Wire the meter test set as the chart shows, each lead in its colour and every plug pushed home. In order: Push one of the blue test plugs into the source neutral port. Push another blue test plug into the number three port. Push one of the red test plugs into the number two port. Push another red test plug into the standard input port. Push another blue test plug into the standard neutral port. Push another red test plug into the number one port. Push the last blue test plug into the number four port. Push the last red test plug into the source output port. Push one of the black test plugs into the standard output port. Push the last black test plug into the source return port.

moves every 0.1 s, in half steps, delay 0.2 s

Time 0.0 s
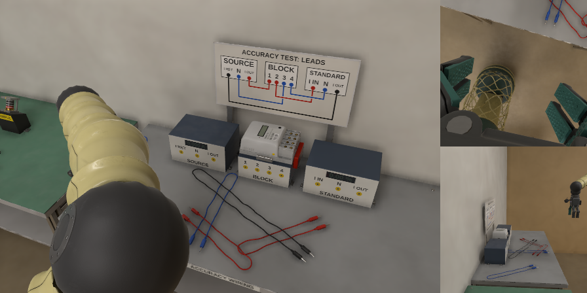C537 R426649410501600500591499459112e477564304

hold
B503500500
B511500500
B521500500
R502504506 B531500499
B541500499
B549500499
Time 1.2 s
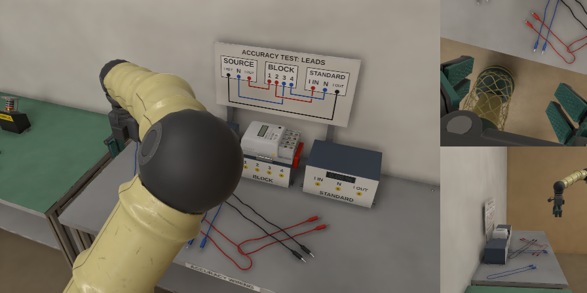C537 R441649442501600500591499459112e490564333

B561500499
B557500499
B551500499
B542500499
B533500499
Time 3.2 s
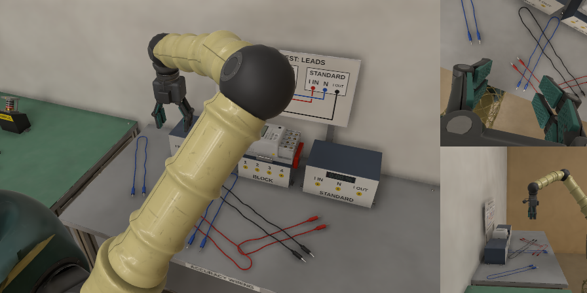C537 R457655486501600500599499486060e513568383

R462556520501410502500e527554557
R462554517501408502500e523556555
R465554517501406502500e522558554
R467554516501406502500e519558554
R467554516501406502500e515558552
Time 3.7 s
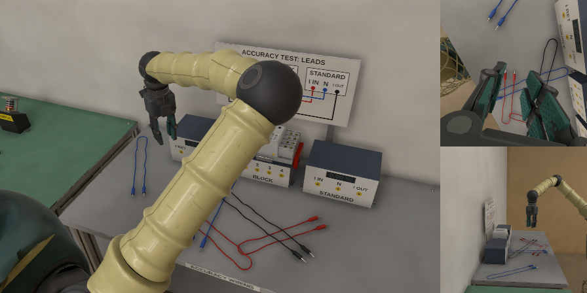C537 R447670491500600500575500566034e519583399

R467552516501406502500e511558553
R467552516502408499500e507556551
R467554516502408499500e504556550
R467554516501406502500e503558549
R468552518501406502500e502558547
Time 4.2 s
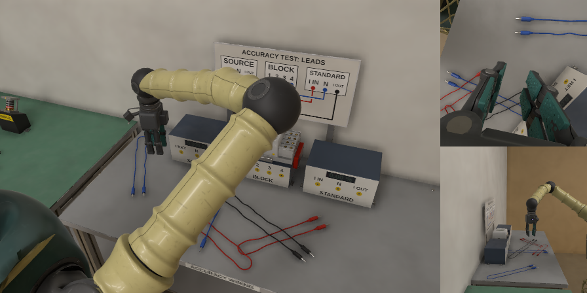C537 R438685495500600500495500600034e522598414

R467554516501406502500e498556545
R467554516500408500500e495556545
R467554516500408500500e492556545
R466558519501408502500e489558544
R464566519501412502500e485558545
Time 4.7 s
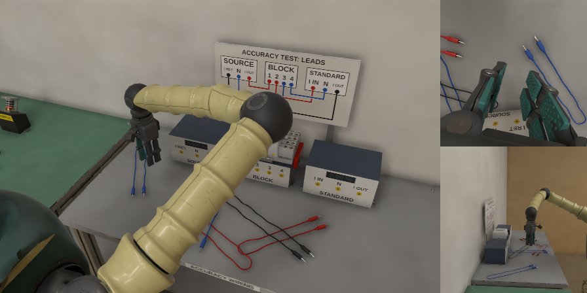C537 R429699500500600499419501558034e520614427

R461574518503418500500e480560546
R462578517503428500500e478558543
R470576516501444502500e480552536
R480566510500464500500e482542529
R488554504502480499500e489530519
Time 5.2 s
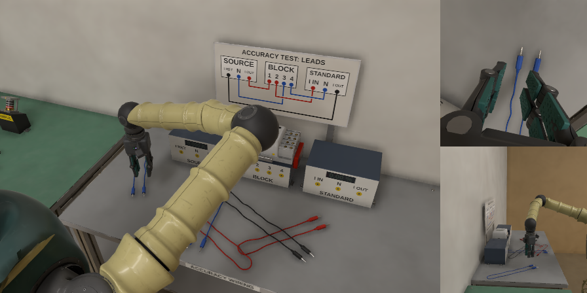C537 R419720505500600500401500490034e515630439

R493536501501490502500e497524510
R498520501
hold
hold
hold
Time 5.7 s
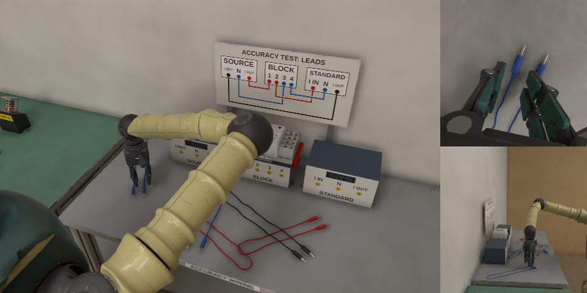C537 R418728506500600500402500480034e514635442

R500502497502502499493
R501506494502506499500
R501508492500510500500
R501508494500510500500
R500508497
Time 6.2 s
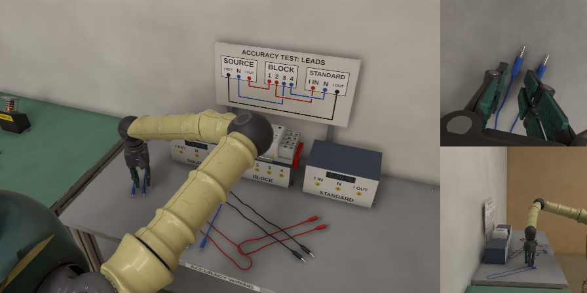C537 R418729505500600500401500483027e514635441

R499510498
R499510498
R499510498
R500510500
R500512500
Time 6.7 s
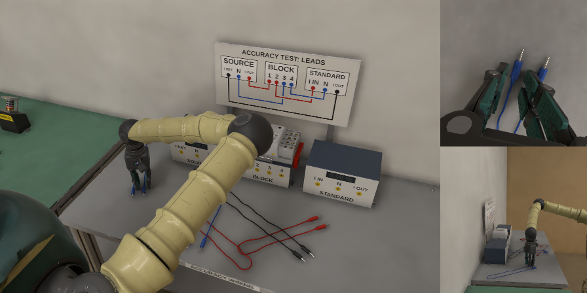C537 R418732505500600501401500487027e514636442

R500512500e500510503
R499510498e501510502
R500508500e501508502
R500506500
R500504500
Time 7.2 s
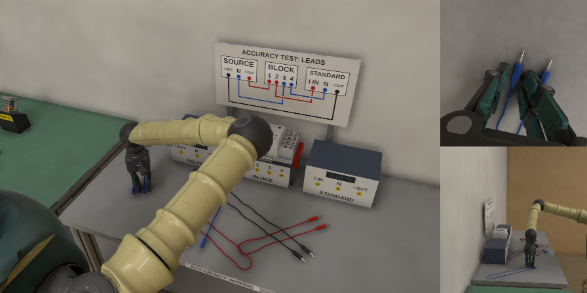C537 R418735505500600500401500487027e514638442

R499506498
R500500500
hold
hold
hold
hold
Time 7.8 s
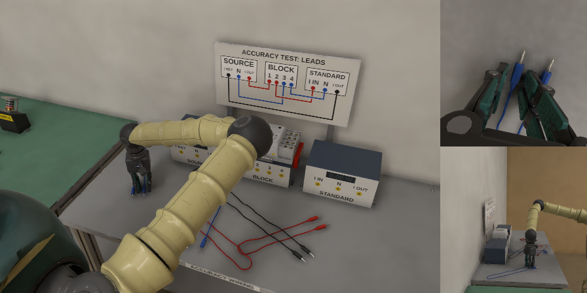C537 R418736505500600500401500487027e514638442

hold
R500500500500500500473
hold
hold
hold
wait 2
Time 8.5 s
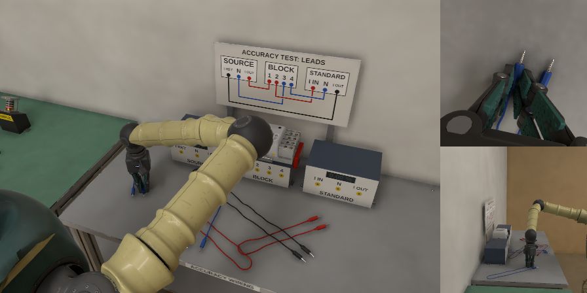C537 R418736505500600500401500487011e514638442

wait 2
R500496500
R500492500
R500482500500502500500
R500468500500504500500
R506454501500512500500e504474489
R516446500499526498500e512474483
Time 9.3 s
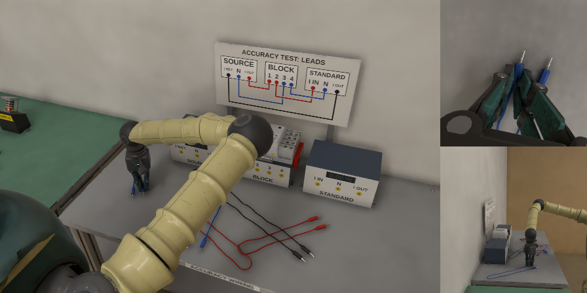C537 R418732505500600501401500488011e514635441

R525444503499544498500
R532448502498562501500
R535458503500576500500e516464472
R535470503499584498500e514470476
R532484502499588498500e508472481
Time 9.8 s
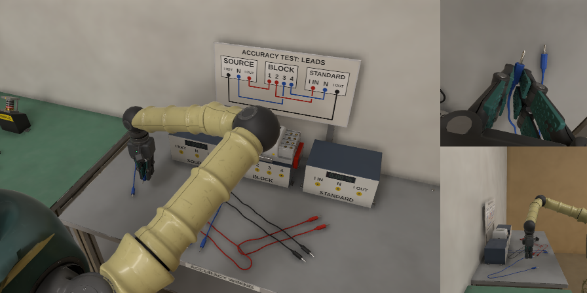C537 R426718505500600500406500535011e518626435

R531492504500590500500e506474482
R527498502500590500500e503476485
R525498503499588498500e501478489
R525500503499588498500e499474488
R525498503500588500500e499472486
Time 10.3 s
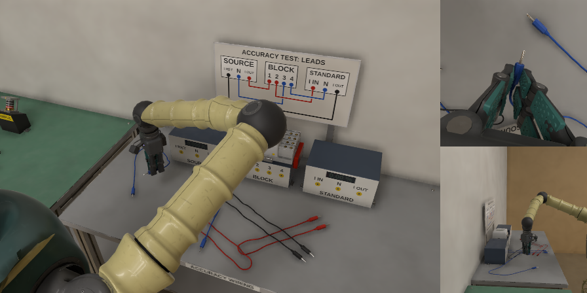C537 R434716506500600500465500594011e519619430

R526500500500590500500e499472486
R527498502499590498500e499474488
R525500503499590498500e497476490
R525500503499590498500e494474489
R524498501499588498500e493472488
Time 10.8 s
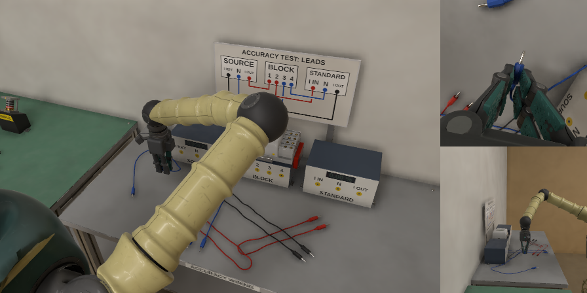C537 R441716507500600499548500587011e519612427

R524498501499588498500e491470489
R528502501499590498500e493472488
R532504502500590500500e493474488
R538510506500586500500e494478489
R540516509499580498500e495484494
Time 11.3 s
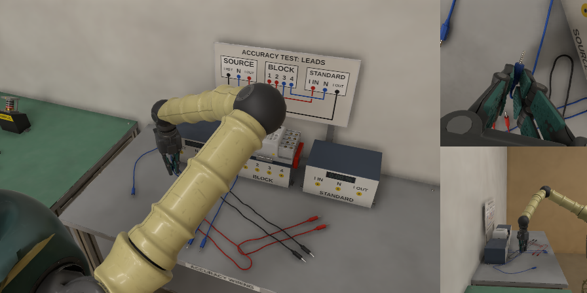C537 R449716507500600499598501521011e517604424

R540522515499568498500e496494501
R539524523502550499500
R531524526502532499500
R521520527500516500500
R513512523
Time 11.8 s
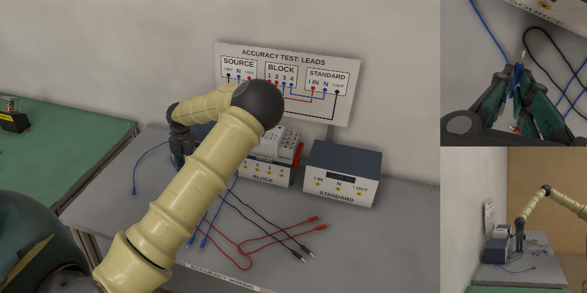C537 R460722512499600500594500465011e516604425

R505504516
R501502507
R500500503
hold
hold
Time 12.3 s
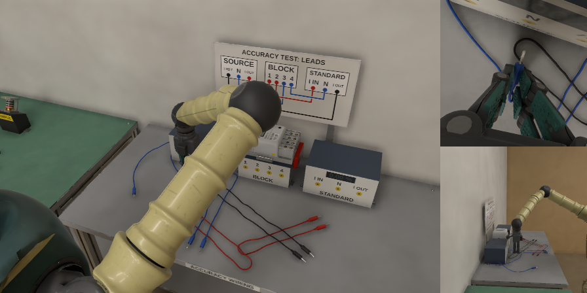C537 R461724516499600499593500463011e515605427

hold
hold
R498496514
R498492527e494510512
R502494529e494512512
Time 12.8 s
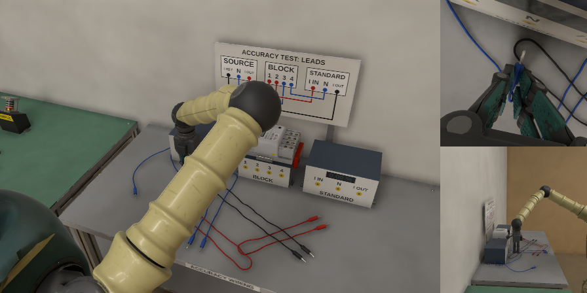C537 R461723517499600500593500463011e514606427

R507500525e496510511
R508502519502502499500e497510510
R507504515
R504506512
R503504510
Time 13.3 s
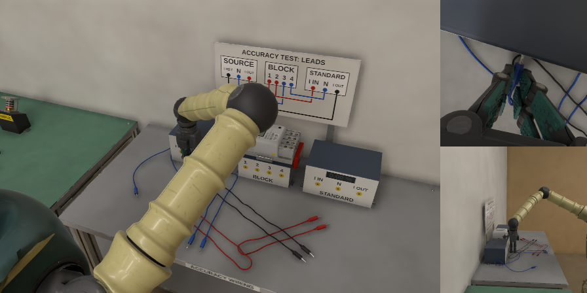C537 R463723523500600500593500463011e513608430

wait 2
R501502502
hold
R502502503
R503500508
R504500515
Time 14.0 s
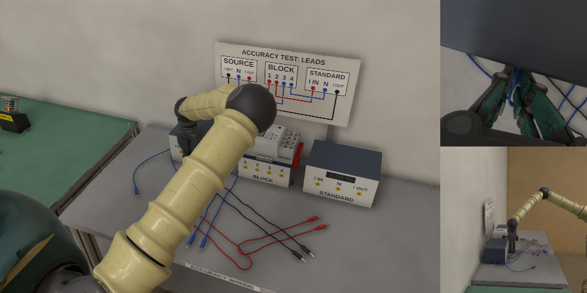C537 R463723525500600500593500463011e513609431

R506500518
R506500518
R506500518
R508500519
hold
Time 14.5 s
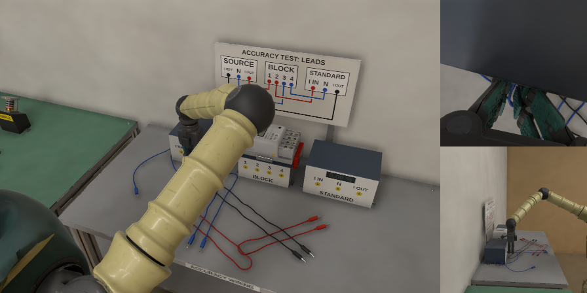C537 R464723527500600499593500463011e512611432

hold
R503500508
R502500503
hold
hold
